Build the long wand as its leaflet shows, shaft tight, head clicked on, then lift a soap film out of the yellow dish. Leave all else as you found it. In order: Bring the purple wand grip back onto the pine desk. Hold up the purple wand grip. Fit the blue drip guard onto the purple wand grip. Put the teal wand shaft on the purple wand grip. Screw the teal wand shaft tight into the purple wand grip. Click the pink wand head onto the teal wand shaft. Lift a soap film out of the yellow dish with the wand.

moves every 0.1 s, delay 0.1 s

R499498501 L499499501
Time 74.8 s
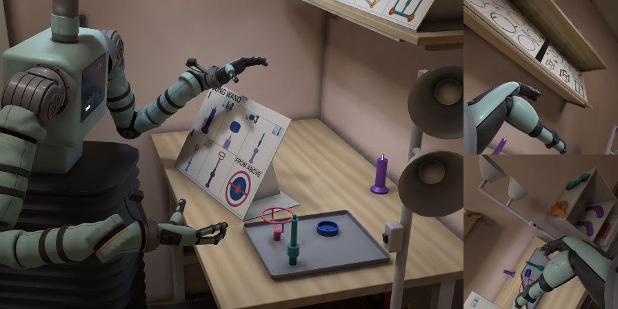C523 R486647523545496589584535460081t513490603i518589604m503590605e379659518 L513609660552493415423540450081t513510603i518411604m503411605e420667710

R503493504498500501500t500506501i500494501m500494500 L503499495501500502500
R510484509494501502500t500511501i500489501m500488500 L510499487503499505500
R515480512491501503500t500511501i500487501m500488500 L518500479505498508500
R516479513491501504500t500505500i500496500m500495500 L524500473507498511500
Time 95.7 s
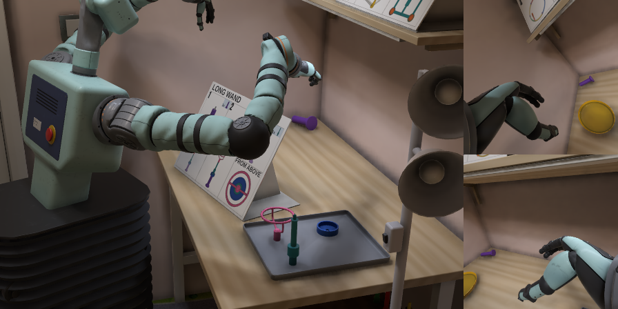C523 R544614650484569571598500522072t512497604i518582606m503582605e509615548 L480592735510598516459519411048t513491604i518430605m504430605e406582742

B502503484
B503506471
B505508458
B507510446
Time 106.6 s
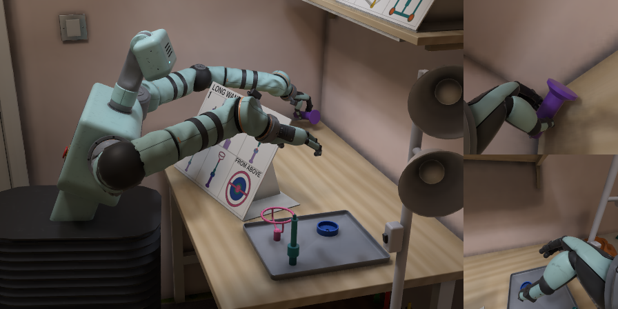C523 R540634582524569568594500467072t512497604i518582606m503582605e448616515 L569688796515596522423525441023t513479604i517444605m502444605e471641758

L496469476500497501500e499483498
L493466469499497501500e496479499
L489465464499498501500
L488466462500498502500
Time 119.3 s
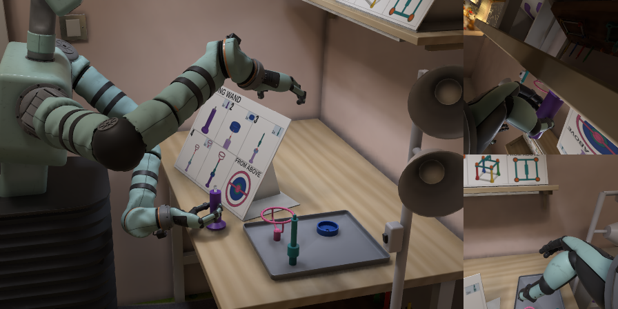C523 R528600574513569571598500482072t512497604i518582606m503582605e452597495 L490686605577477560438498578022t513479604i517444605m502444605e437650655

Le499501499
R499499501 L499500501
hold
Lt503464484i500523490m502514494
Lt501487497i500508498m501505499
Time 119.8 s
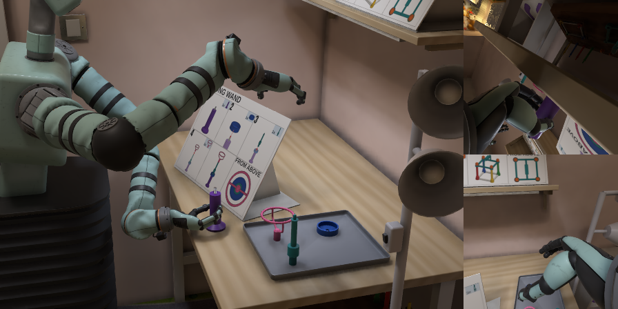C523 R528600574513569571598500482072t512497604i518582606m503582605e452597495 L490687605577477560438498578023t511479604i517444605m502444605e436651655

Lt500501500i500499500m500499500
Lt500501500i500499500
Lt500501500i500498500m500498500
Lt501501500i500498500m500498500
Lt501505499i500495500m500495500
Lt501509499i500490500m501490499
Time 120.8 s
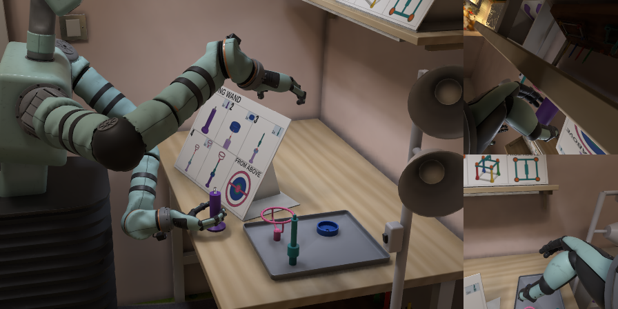C523 R528600574513569571598500482072t512497604i518582606m503582605e452597495 L490687605577477560438497578054t513494604i517427606m502428606e436651655

hold
hold
R499502501499500500500 L489495493e495507498
R501505502 L480492485e489514497
R502508503498500500500 L479491484498499501500e488514497
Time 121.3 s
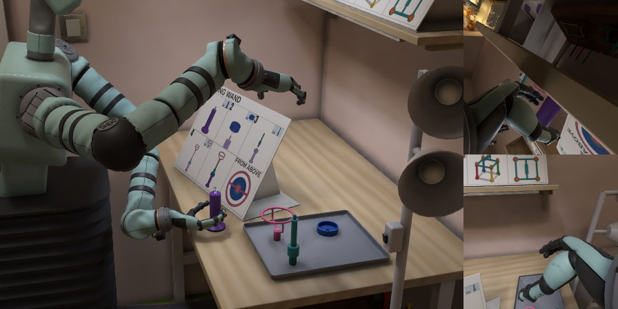C523 R528601574513569571598500482072t512497604i518582606m503582605e452597495 L488687603577478560438497579058t512496604i518426606m503425605e435652655

R502510503497500500500 L481490487494499503500e488512497
R503512503497500500500 L488490491489499505500e492508500
R504513504497500500500 L495490496485498506500e497503501
R504515504496500500500 L498490498484497507500e500501502
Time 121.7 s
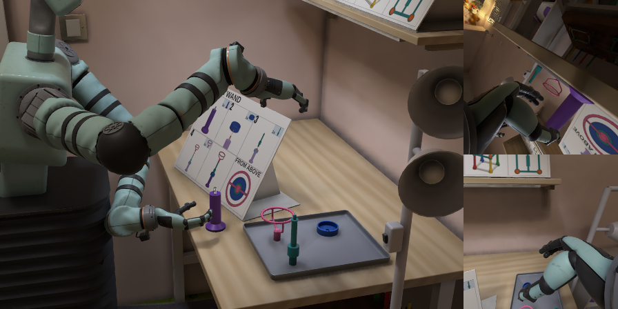C523 R530606575513572568598499482072t512497604i518582606m503582605e454599496 L481683597577488563437501578058t512496604i518426606m503425605e430657655

R505516504496500500500 L500489499484497508500
R505516503497500500500 L500487499484497507500
R504515503497500500500 L500486499483497507500
R504515503497500500500 L500485499483497507500
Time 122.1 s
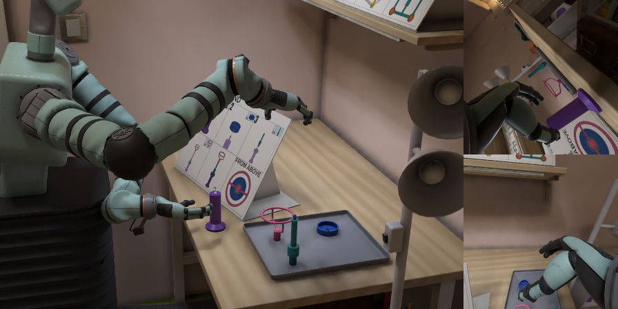C523 R532614576513575565598499482072t512497604i518582606m503582605e456603498 L481680596574513566432513573058t512496604i518426606m503425605e430658656

R504515503497500500500 L501484500483497506500
R504515503496500500500 L502484501483497506500e505495503
R505515503496500500500 L502485502483497506500e511489504
R505515504497500500500 L502485502483496506500e512489504
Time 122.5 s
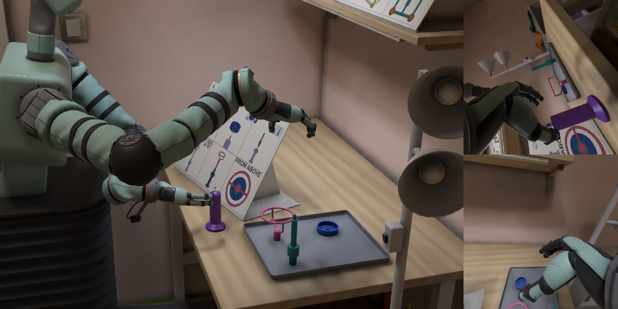C523 R535622577512579561598498482072t512497604i518582606m503582605e458606500 L481674596568539562427523564058t512496604i518426606m503425605e430658658

R505516503497500500500 L502484503483496506500e511489505
R505515503497500500500 L502484504483496506500e511489507
R505514503497500500500 L502486504483496505500e511488508
R505516502497500500500 L503487505483497505500e511488510
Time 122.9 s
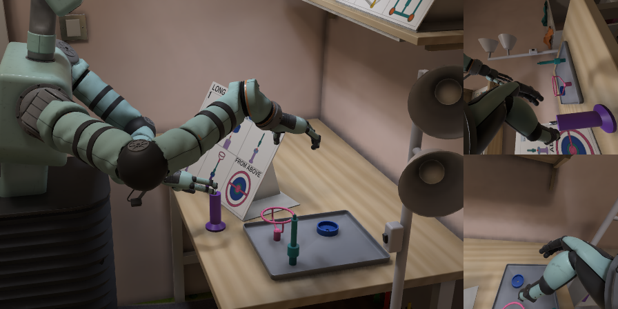C523 R538630578512581557598498483072t512497604i518582606m503582605e460610502 L482669597559561553421532553058t512496604i518426606m503425605e435654661

R505515502497500500500 L503487506483497505500e507492512
R505515503497500500500 L502488507483496505500e502499511
R505515503497500500500 L502490508483496505500
R505515503497501500500 L502492507484497504500
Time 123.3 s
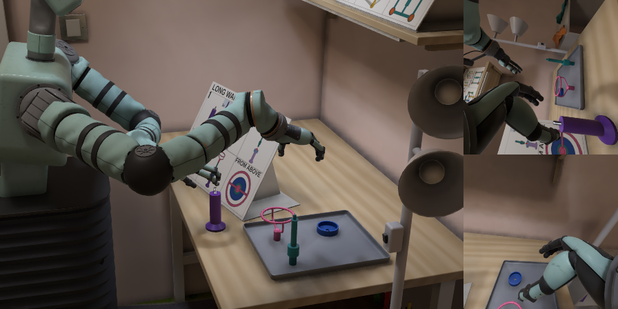C523 R541637579511584553599498483072t512497604i518582606m503582605e462614505 L484664599551577537416537539058t512496604i518426606m503425605e438651665

R505515502497501500500 L502493507485497503500
R505515502497500500500 L501495506487498502500
R505514502497500500500 L500496505491498502500
R503508502 L500497504495499501500
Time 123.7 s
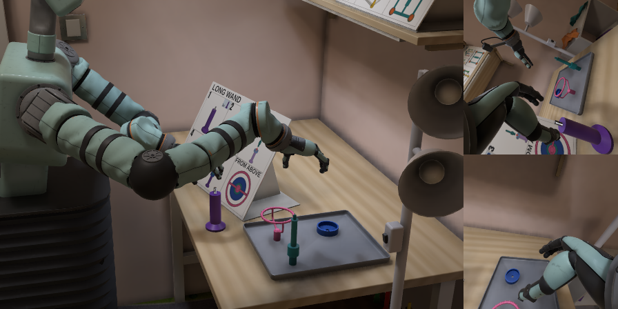C523 R544645579511586550598497483072t512497604i518582606m503582605e464617508 L485662601546587520412540527058t512496604i518426606m503425605e436653670

L499498502498500500500
hold
hold
hold
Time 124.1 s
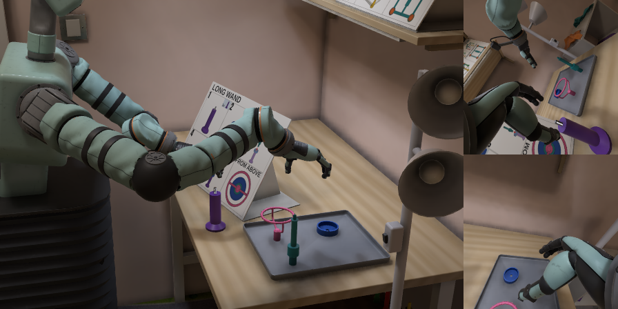C523 R545648580511587548598497483072t512497604i518582606m503582605e465619509 L485662602544588516412540524058t512496604i518426606m503425605e435654671

hold
R501505502498500500500 L500498505492499501500e500499508
R504513503497500500500 L501497509485497503500e497502516
R506516504497500500500 L502498511482497504500e495504519
R506515503497500500500 L501500512481498504500
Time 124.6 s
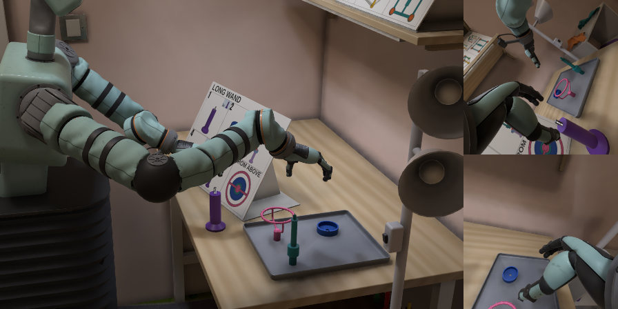C523 R546651580511588546598497483072t512497604i518582606m503582605e466620511 L485662603542590507410540517058t512496604i518426606m503425605e435654675

R506515503497501500500 L501501512482498503500
R506514502497501500500 L501502512482498503500
R505515503497500500500 L500503512481498503500
R505515503497500500500 L499504512482498502500e487504524
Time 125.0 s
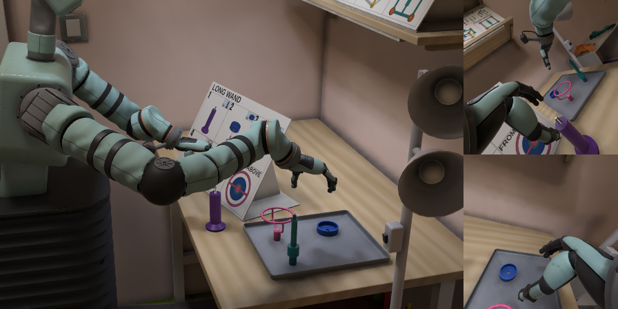C523 R550659581511590542598497482072t512497604i518582606m503582605e467624515 L486663607537591482408538503058t512496604i518426606m503425605e430658684

R506515503497501500500 L500506512482498502500e486504524
R506515503497501500500 L500507512481499503500e484505523
R506515504497500501500 L500508512481499503500e482506522
R506514504496500501500 L499509512482499502500e480506521
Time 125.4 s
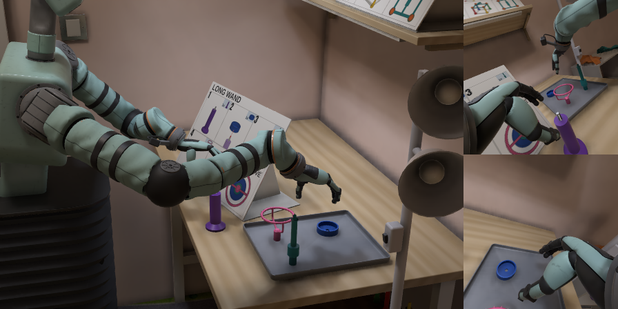C523 R553667582510592538598497482072t512497604i518582606m503582605e469627519 L487666612534584458406533490058t512496604i518426606m503425605e424660695

R506514504496500500500 L499510512481500502500
R506514504497500500500 L499510511481500503500
R505514505497501500500 L499510510481500503500
R505514505496501500500 L499510509481500502500
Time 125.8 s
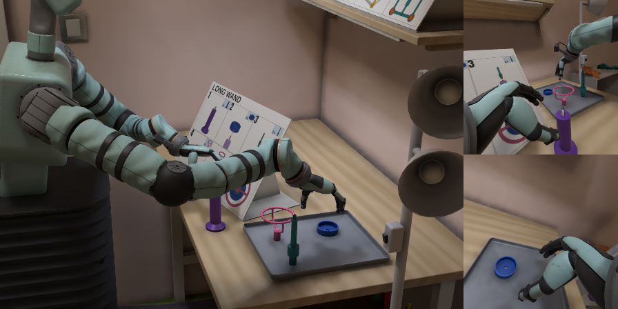C523 R556674583509594534598497482072t512497604i518582606m503582605e471630525 L487670616531570436405525481058t512496604i518426606m503425605e414663703

R506514505495501501500 L499510508482500502500
R505514506496501501500 L499510507482501502500
R505513507496500500500 L499509506481501502500
R504512507496500500500 L499508504481501503500
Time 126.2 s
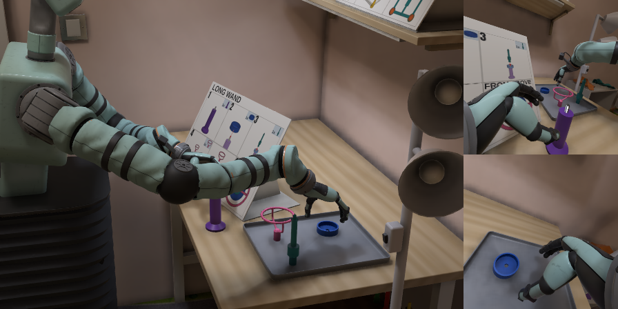C523 R559681585508596528598498481072t512497604i518582606m503582605e473632532 L487674619528550418404515476058t512496604i518426606m503425605e405667706

R502509506496501501500 L500507502481501503500
R502506506496501501500 L500506501482501502500
R501504505497500500500 L500504501486501502500
R500503504498500500500 L499502500490501501500
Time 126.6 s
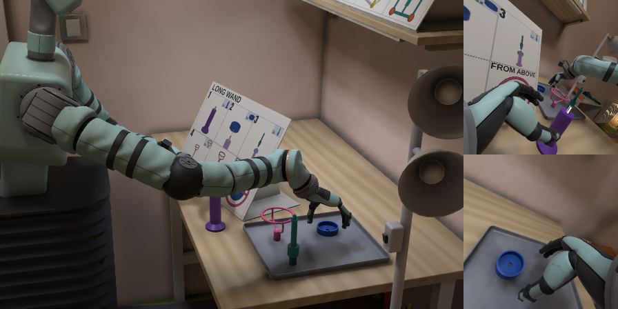C523 R561686588506597522598498481072t512497604i518582606m503582605e475633539 L487678620525526407403504475058t512496604i518426606m503425605e399670704

hold
L499500500499500500500
hold
L499498500
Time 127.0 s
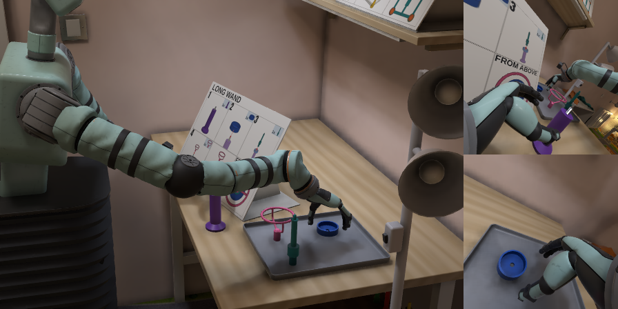C523 R561688589506598520598498481072t512497604i518582606m503582605e475634541 L487678620524518404403500476058t512496604i518426606m503425605e397671703

hold
hold
L502504489
L505509478
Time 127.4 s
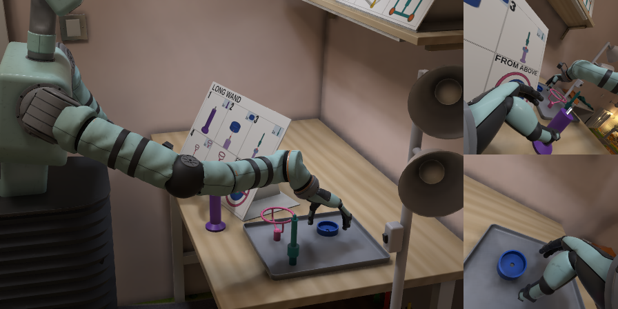C523 R561688589506598520598498481072t512497604i518582606m503582605e475634541 L487678620524518404403500476058t512496604i518426606m503425605e398671703

L505509477
L504508480500500500500
L503507483
L502505487
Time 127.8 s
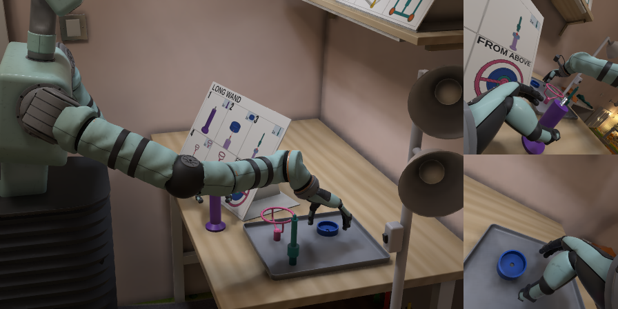C523 R561688589506598520598498481072t512497604i518582606m503582605e475634541 L489683610523517404403500476058t512496604i518426606m503425605e400674694

L501502494
hold
L499498500
Lt500495501i500502500m500503500
Lt500493501i500504500m500505500
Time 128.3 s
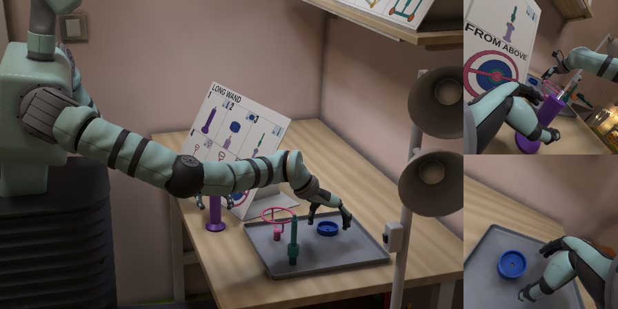C523 R561688589506598520598498481072t512497604i518582606m503582605e475634541 L490685607524517404403500476058t512496604i518426606m503425605e401675690

Lt500494500i500504500m500505500
Li500504500m500505500
Lt500497500i500504500m500505500
Lt500496500i500505500m500505500
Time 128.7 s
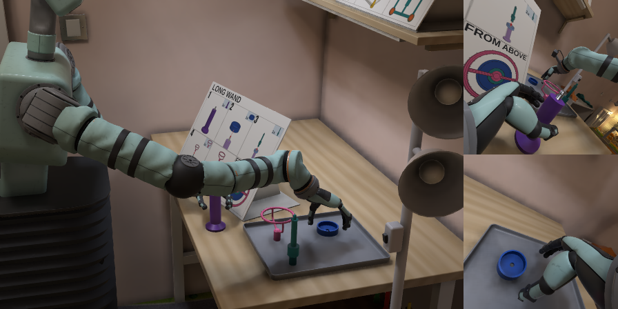C523 R561688589506598520598498481072t512497604i518582606m503582605e475634541 L490684607524517404403500476047t512489605i518430606m503430605e401675690

Li500505500m500505500
Lt500496500i500505500m500505500
Lt500496500i500506500m500505500
Lt500496500i500506500m500505500
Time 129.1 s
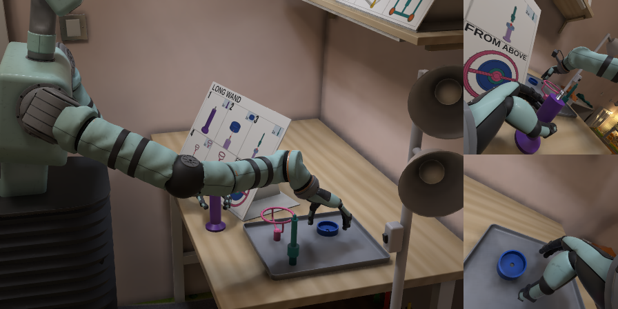C523 R561688589506598520598498481072t512497604i518582606m503582605e475634541 L490684607524517404403500476037t512486605i518436606m503437605e401675690

Lt500496500i500506500m500505500
Lt500496500i500506500m500505500
Lt500495500i500506500m500505500
Lt501491498i499506498m500503499
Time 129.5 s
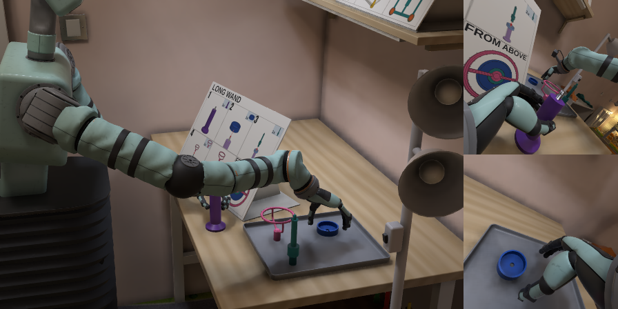C523 R561688589506598520598498481072t512497604i518582606m503582605e475634541 L490684607524517404403500476027t512482605i518442606m503442606e401675690

Lt503473491i499517494m501508497
Lt505458479i499526487m501514493
Lt506455475i499529485m501516492
Lt506455474i499531484m500518492
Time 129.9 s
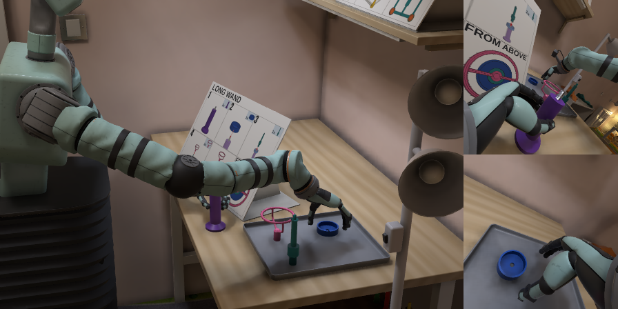C523 R561688589506598520598498481072t512497604i518582606m503582605e475634541 L490684607524517404403500476023t513480604i517444605m504443605e401675690

hold
hold
hold
L499501501
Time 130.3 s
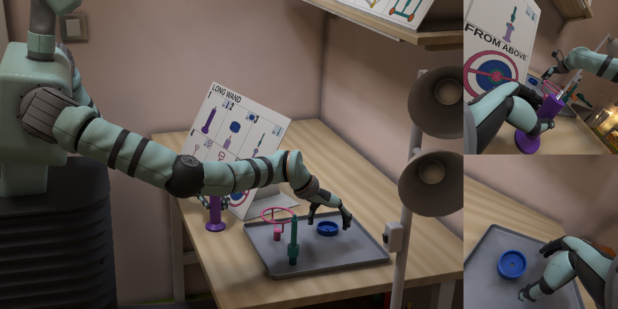C523 R561688589506598520598498481072t512497604i518582606m503582605e475634541 L490684607524517404403500476023t512479604i518445605m502444605e401675690

L499503501
hold
hold
hold
R501506508
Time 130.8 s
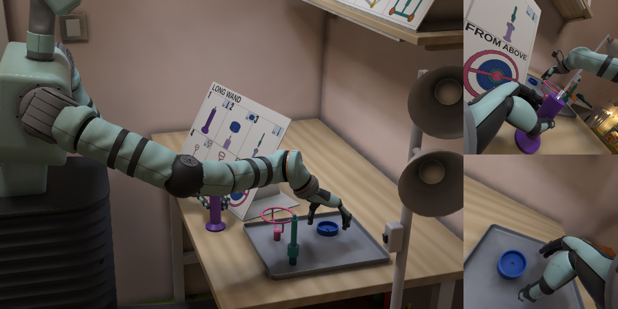C523 R561688589506598520598498481072t512497604i518582606m503582605e475634542 L490685607524517404403501476023t513479604i518444605m502444605e401675689

R503514516
R503514517
R502512514
R502510512
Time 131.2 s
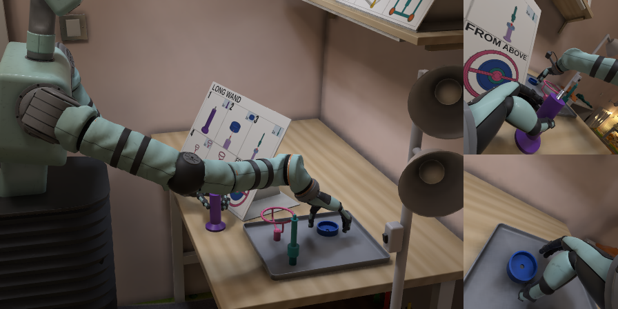C523 R562693594506598520598498481072t512497604i518582606m503582605e475635550 L490685607524517404403501476023t513479605i518445605m502444605e401675689

R501507510
R499503506
hold
R499500500
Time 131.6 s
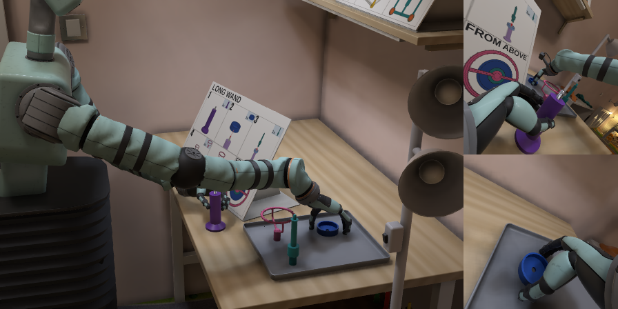C523 R563696598506598520598498481072t512497604i518582606m503582605e475636557 L490685607524517404403501476023t513479604i518444605m502444605e401675689

Rt500504500i500499499m500496500
Rt500509500i500493499m500491500
Rt500511500i500489500m500488501
Rt500510501i500494501m500495501
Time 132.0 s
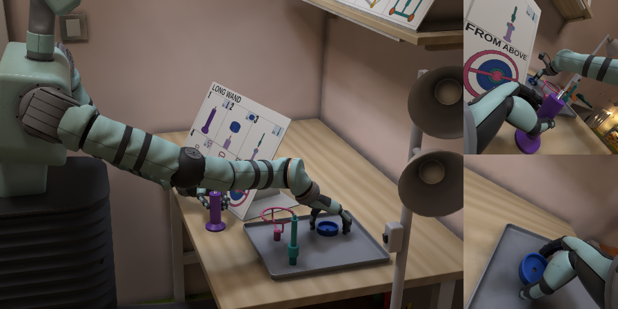C523 R564697598507598520598497481066t513501604i518579605m503580604e475636557 L490685607524517404403501476023t513479604i518444605m502444605e401675689

Rt502529496i500482499m500489499
Rt504544486i499471494m500482497
Rt504546482i499467492m500481496
Rt504543484
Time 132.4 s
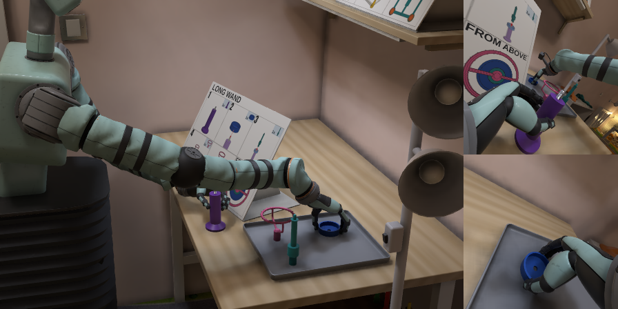C523 R564696599506598520598497481048t513511605i518572606m503572605e475636557 L490685607524517404403501476023t513479604i518444605m502444605e401675689

Rt503535489i500474495m501485498
Rt502527493i500479497m501488499 Lt504456474
Rt500520496i500485498m501491499
R498499500t499512498i499491499m501494500
R498490500t499508499i499494500m500496500
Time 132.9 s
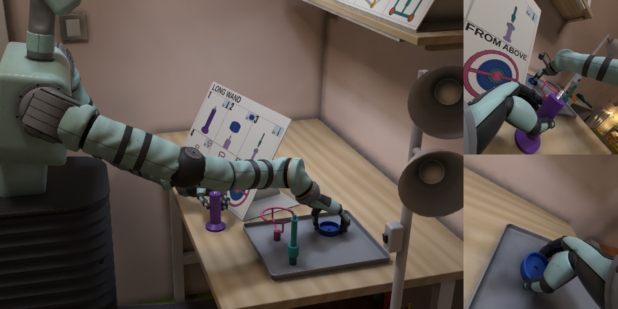C523 R564696598507598520598497481049t513510605i518571606m503572605e475636557 L490685607524517404403501476023t513479604i518444605m502444605e401675689

R497480500500500500500t500506499i499496500m500497500
R491472502499498497500t501505500i500497500
R483468504499497494500m500498500e500495468
R471469505499497494500t501510500i500494500m500497500
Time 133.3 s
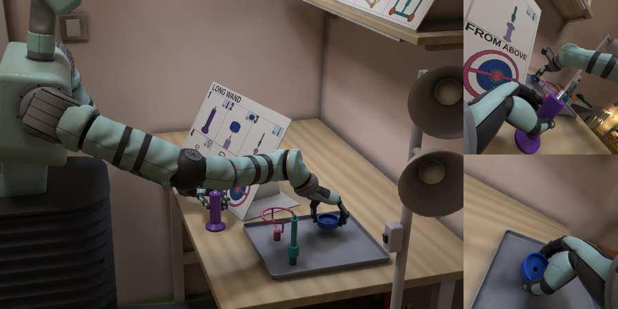C523 R562689599508598519598495482051t512508604i518572605m503572605e476634551 L490685607524517404403501476023t513479604i518445605m502444605e401675689

R460471507499497495500t501515499i499491500m500495500
R454474508499497496500t501522497i499486499m501492499
R453477508499498498500t501522496i499485498
R452479507499498499500
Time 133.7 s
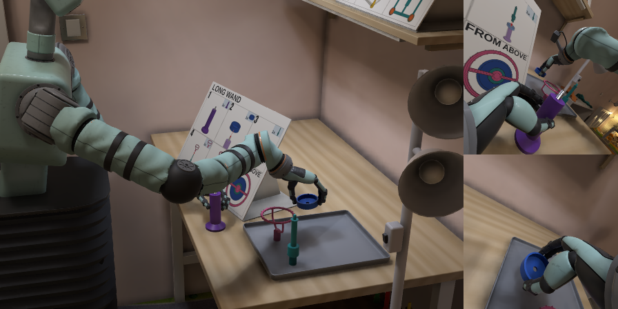C523 R546677602517597518598486486049t513509605i518571606m503571605e473634535 L490685607524517404403501476023t513479604i518445605m502444605e401675689

R451481507t501520497i500488499m500493499e495499486
R451482506500499501500t501516498i500490499m500494499e497498489
R450483504500499502500t500512499i500493500m500495500
R450484504500499503500t500509500i499495500m500497500
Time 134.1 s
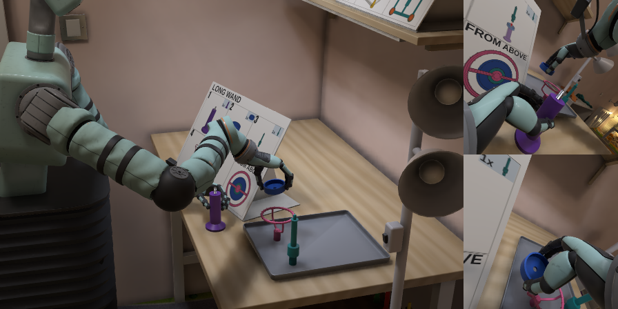C523 R525668604518597518598484488049t513509605i518571605m503571605e470635528 L490685607524517404403501476023t513479604i518445605m502444605e401675689

R450486504500499504500t500507500i499496500
R450490502500499505500i499495500e499501500
R451493501500500506500t501512498i500492499m501495499
R461501501501500507500t501521497i500487499m501493499
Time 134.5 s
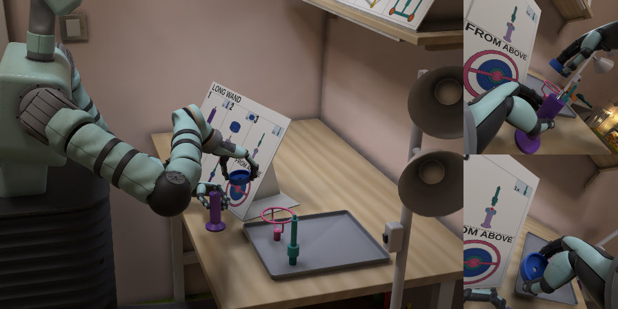C523 R503662606514597519599488490051t512508605i518571605m503572606e469636526 L490685607524517404403501476023t513479604i518445605m502444605e401676689

R474509501501500507500t502527495i499483498m501491498
R486508500500500505500t502523496i499486498
Rt501518497i499489499m500494499
Rt501514498i499492499m500495499
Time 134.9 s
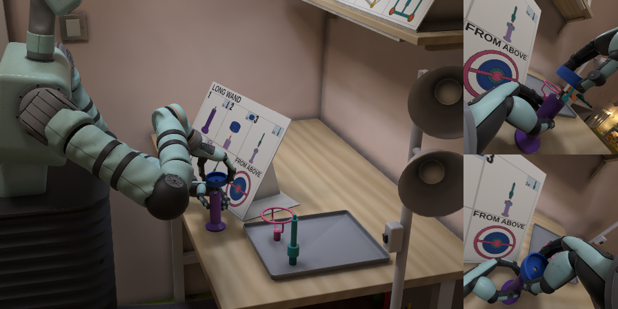C523 R491665606506598521599496489049t513509605i518570605m504571605e468638526 L490685607524517404403501476023t513479604i518445605m502444605e401676689

R499498501500500501500t501511499i500494500m500496500
Rt501508500i500495500m500497500
Rt500506500i500496500m500498500
R500499500t500506500i499497500
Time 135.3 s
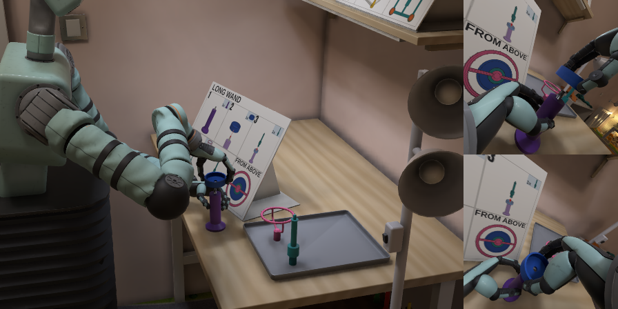C523 R490665606505598521599498489050t513509604i518571605m503571605e468638526 L490685607524517404403501476023t513479604i518445605m502444605e401676689

Rt500510499i499494500m500497499
R499500501498500500500t501516498i499490499m500495499
R499502501496500500500t501521497i500487499m501493499 Lt503456475
R499504501495500500500t501519497
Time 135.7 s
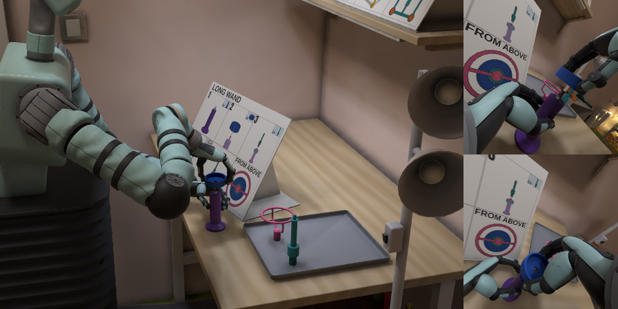C523 R490665606505598519599497489050t513509604i517571605m503571605e468638527 L490685607524517404403501476023t513479604i518445605m502444605e401676689

R499506501495500501500t500516498i500490499m501494499
R499507501t500513499i499492500m500495500
R499508501499500500500t500510499i499494500m500496500
R499508500t500509500i499495500
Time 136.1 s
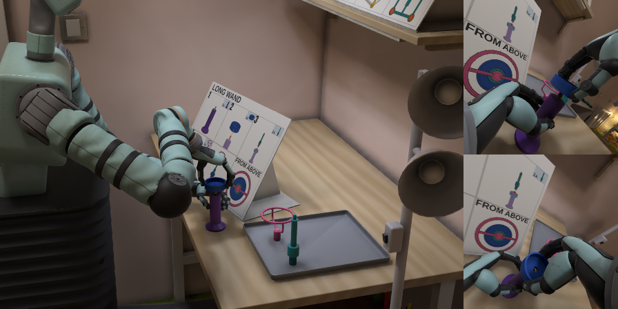C523 R490669606504599513599498490050t513509604i518571605m504572605e469639529 L490685607524517404403500476023t512479604i518445605m502444605e401675689

R499509500t500508500
R499507500t500509500i500494500
Rt501514498i500491499m500495499
Rt501521497i500487499m500493499
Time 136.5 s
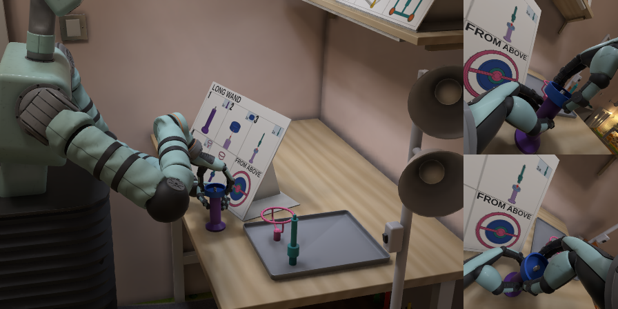C523 R490672606504599513599498489050t513508605i518571605m503571605e468641529 L490685607524517404403500476023t512479604i518445605m502444605e401676689

Rt502523496i499486499m500492499
Rt501520497i499487499m501493499
Rt500510499i500494499m500496499
Rt500499500i501500500m500499500
Rt500499500i500501500m500501500
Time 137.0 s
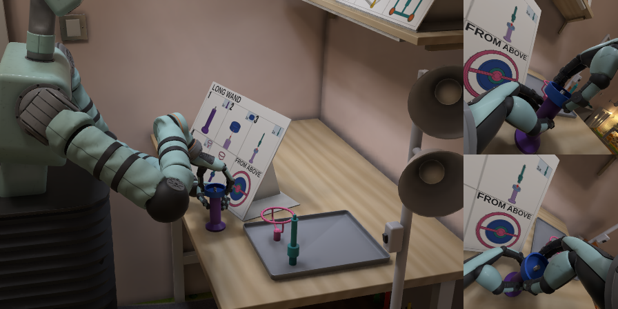C523 R490672606504599513599498490049t513509605i518571605m503571605e468641529 L490685607524517404403500476023t512479604i518445605m502444605e401675689

Rt500499500i500502500m500502500
Rt500499500i500502500m500503500
Rt500498500i500503500m500503500
Rt500492500i500507500m500507500
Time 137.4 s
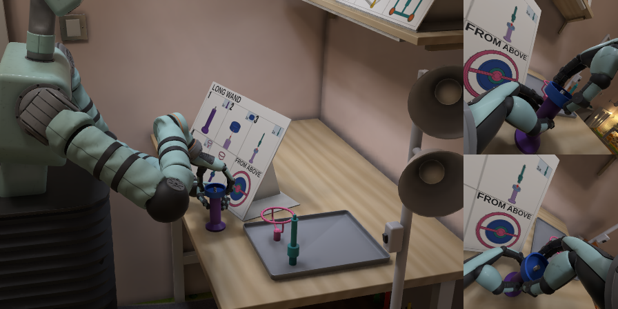C523 R490672606504599513599498490054t513507605i518573605m503574605e468641529 L490685607524517404403500476023t512479604i518445605m502444605e401675689

Rm500505500
hold
hold
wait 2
R500487500
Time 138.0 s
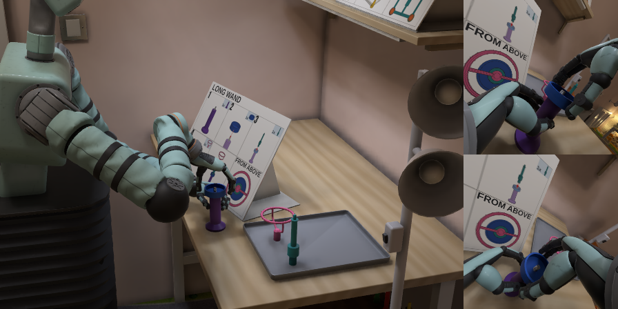C523 R490672606504599513599498490068t513499605i518580605m503579605e468641529 L490685607524517404403500476023t512479604i518445605m502444605e401675689

R500476499t500502500i499497500m500497500
R500473498499499499500t500508500i499491500m500492500
R502475498499496498500t500512500i500488500m500488500
R512482493498493497500t500511500i500488500m500488500
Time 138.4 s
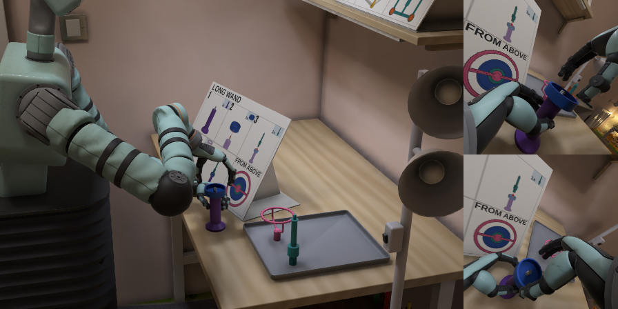C523 R490664605504599513599497490062t513501605i518576605m503576605e470637529 L490685607524517404403500476023t512479604i518445605m502444605e401675689

R523489486496490496500t500511500i500495500m500495500
R532495479496490496500t500503500i500495500m500495500
R536499473497490497500t500503500
R537499470497491497500t500499500i500499500m500499500
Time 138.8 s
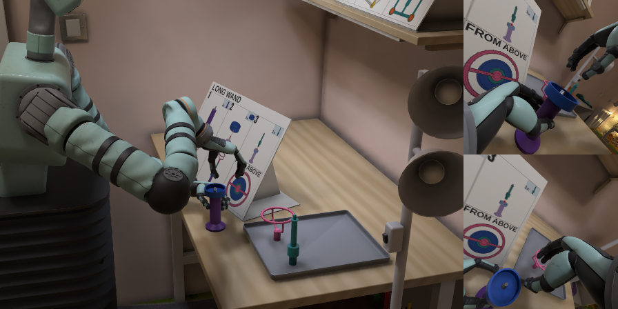C523 R500659600508599509600492504040t513514605i518566605m503566605e468633521 L490685607524517404403500476023t512479604i518445605m502444605e401675689

R537497468498492498500t501512498i500492499m500496499
R536496467498492499500t500502500i500499500m500499500
R534494466497493500500t500509498i500494499m500496499
R533493465497493501500t499497500i500503500m500501500
